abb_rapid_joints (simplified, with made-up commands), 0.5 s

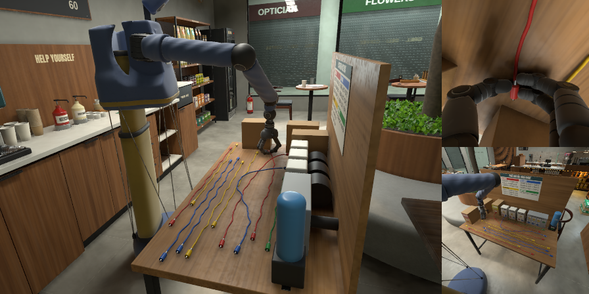R joints 85 24 -123 88 -51 -2 -38, 762 -117 1, 0 6 -100, -98 -21 -1, 7, tips 0 -17 157, 15 11 158, -15 15 159. Torso joints 916. Base. Camera 543 -1743 637, -5 94 -34, 100 4 -5
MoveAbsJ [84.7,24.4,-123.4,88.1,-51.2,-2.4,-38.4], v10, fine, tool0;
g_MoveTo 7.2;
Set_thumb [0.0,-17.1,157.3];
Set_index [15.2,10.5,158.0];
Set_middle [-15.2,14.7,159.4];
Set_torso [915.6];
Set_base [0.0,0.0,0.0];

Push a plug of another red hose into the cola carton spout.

MoveAbsJ [85.9,25.2,-122.8,89.8,-52.2,-2.3,-37.8], v40, fine, tool0;
g_MoveTo 0.0;
Set_thumb [0.0,-7.0,152.6];
Set_index [15.2,2.7,155.6];
Set_middle [-15.2,6.6,155.9];
